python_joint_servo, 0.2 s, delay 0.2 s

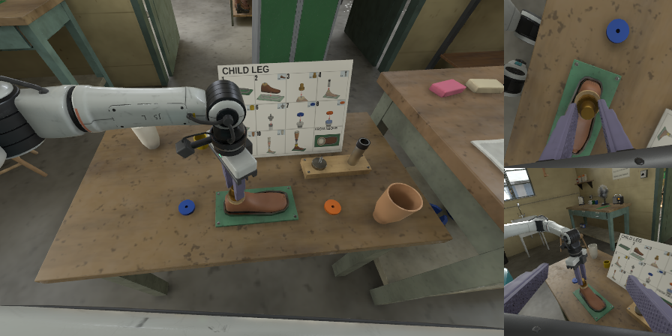R joints -6 56 55 113 -48 94 -19, 333 -328 431, 38 88 -29, 83 -46 -30, 128. L joints 83 23 -94 99 -97 84 -158, 430 59 110, 0 0 -100, 81 58 0, 34. Torso joints 336. Base. Head 2 53. Camera 144 3 577, 61 2 -79, 4 -100 0
right.servo_j([-0.107, 0.972, 0.951, 1.973, -0.835, 1.643, -0.334])
right.gripper.move(0.128)
left.servo_j([1.449, 0.399, -1.648, 1.721, -1.701, 1.466, -2.757])
left.gripper.move(0.034)
torso.move(0.336)
base.move(0.000, 0.000, 0.000)
head.move(0.040, 0.918)

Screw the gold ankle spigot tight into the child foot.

left.servo_j([1.437, 0.399, -1.634, 1.720, -1.709, 1.477, -2.454])
head.move(0.040, 0.917)
